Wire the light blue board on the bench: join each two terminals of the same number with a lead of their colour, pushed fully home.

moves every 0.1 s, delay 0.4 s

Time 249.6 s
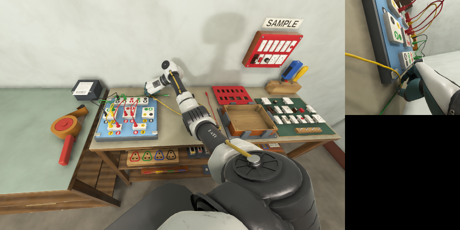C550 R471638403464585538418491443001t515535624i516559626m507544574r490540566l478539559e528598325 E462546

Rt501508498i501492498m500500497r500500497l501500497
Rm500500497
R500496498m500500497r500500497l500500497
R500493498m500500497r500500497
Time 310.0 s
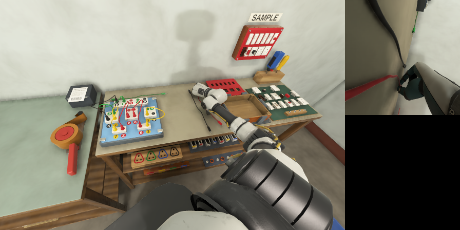C550 R550642423521554582404496528000t515538624i516556625m506544567r490541560l478540555e584601302 E462546

R499489498i500498500r500500501l501500501
hold
hold
Rm500500501
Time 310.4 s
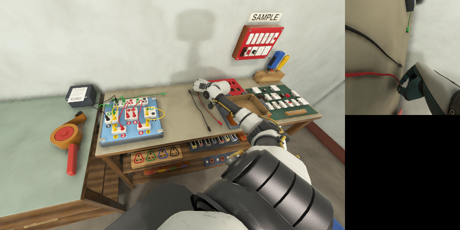C550 R550638423518568571404496529000t515538623i516555625m506544567r490541560l478540554e586594306 E462546

R496495497
R488489493501499499500i500497499
R480483489504497496500
R472478486507494491500
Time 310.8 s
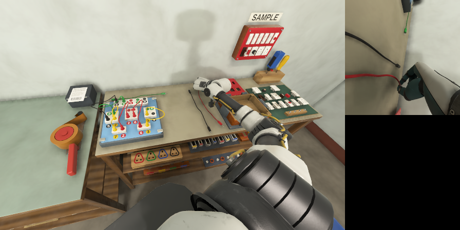C550 R550636423518569570404496529000t515538623i516555625m506544567r490541561l479540555e586592307 E462546

R466475483511492488500
R461472481516491486500
R458472479519489487500
R453472478520486490500
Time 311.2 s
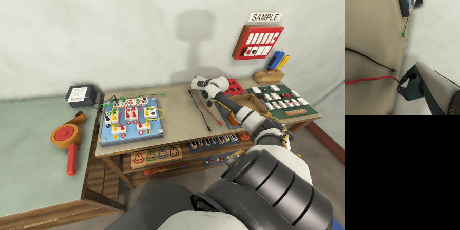C550 R544632420519566573403499526000t515538623i516555625m506544568r490541561l479540555e587592306 E462546

R451477477517483495500
R450483477512479501500
R451490478506478505500
R454496481500480507500
